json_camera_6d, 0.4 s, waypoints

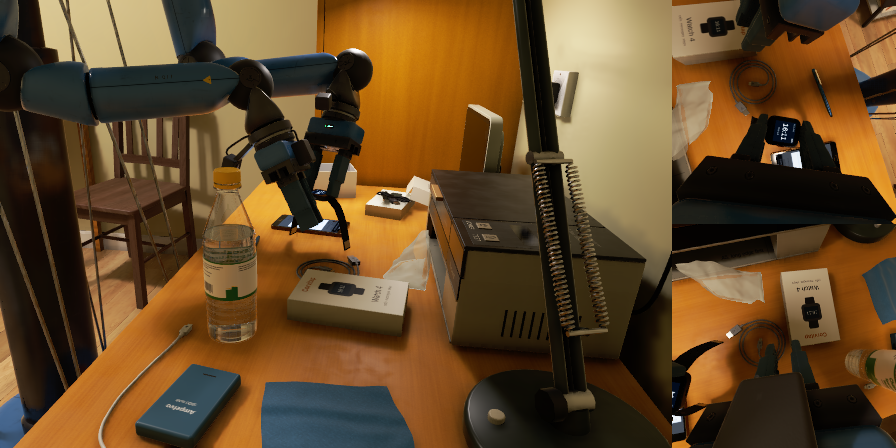R -40 -7 744, 41 91 7, -19 16 -97, 22. L -28 -66 874, -26 96 -4, -84 -21 49, 45. Base. Camera 351, 4 -94 -34
{"right": {"position": [-0.040, -0.007, 0.744], "rotation": [0.890, -0.385, -0.243, -0.194, 0.161, -0.968], "gripper": 0.022}, "left": {"position": [-0.028, -0.066, 0.874], "rotation": [-0.468, -0.161, -0.869, -0.844, -0.210, 0.494], "gripper": 0.045}, "base": [0.000, 0.000, 0.000]}

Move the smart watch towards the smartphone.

{"right": {"position": [-0.036, 0.016, 0.796], "rotation": [0.768, -0.382, -0.514, -0.443, 0.262, -0.857], "gripper": 0.022}, "left": {"position": [-0.022, -0.018, 0.900], "rotation": [-0.373, -0.132, -0.919, -0.904, -0.173, 0.391], "gripper": 0.035}, "base": [0.000, 0.000, 0.000]}
